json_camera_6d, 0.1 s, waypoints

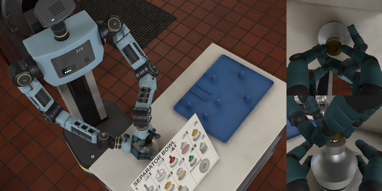R 29 244 1733, 99 13 1, -10 83 -55, 84, tips 19 -50 131, 19 50 131, -19 52 131, -19 -53 131. L 9 205 1695, 9 56 83, -59 70 -40, 25, tips 19 20 129, 19 -21 130, -19 -5 125, -19 5 125. Base. Camera 1627, -9 -55 -83
{"right": {"position": [0.029, 0.244, 1.733], "rotation": [0.080, -0.542, -0.837, -0.097, 0.831, -0.548], "gripper": 0.084, "thumb": [0.019, -0.050, 0.131], "index": [0.019, 0.050, 0.131], "middle": [-0.019, 0.052, 0.131], "ring": [-0.019, -0.053, 0.131]}, "left": {"position": [0.009, 0.205, 1.695], "rotation": [0.800, 0.454, -0.392, -0.593, 0.696, -0.405], "gripper": 0.025, "thumb": [0.019, 0.020, 0.129], "index": [0.019, -0.021, 0.130], "middle": [-0.019, -0.005, 0.125], "ring": [-0.019, 0.005, 0.125]}, "base": [0.000, 0.000, 0.000]}

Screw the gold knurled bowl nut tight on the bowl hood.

{"right": {"position": [0.028, 0.244, 1.733], "rotation": [0.083, -0.543, -0.836, -0.098, 0.830, -0.549], "gripper": 0.085, "thumb": [0.019, -0.050, 0.131], "index": [0.019, 0.051, 0.131], "middle": [-0.019, 0.027, 0.131], "ring": [-0.019, -0.025, 0.130]}, "left": {"position": [0.009, 0.205, 1.695], "rotation": [0.794, 0.459, -0.399, -0.600, 0.694, -0.398], "gripper": 0.011, "thumb": [0.019, -0.001, 0.121], "index": [0.019, 0.012, 0.114], "middle": [-0.019, 0.010, 0.116], "ring": [-0.019, -0.010, 0.116]}, "base": [0.000, 0.000, 0.000]}
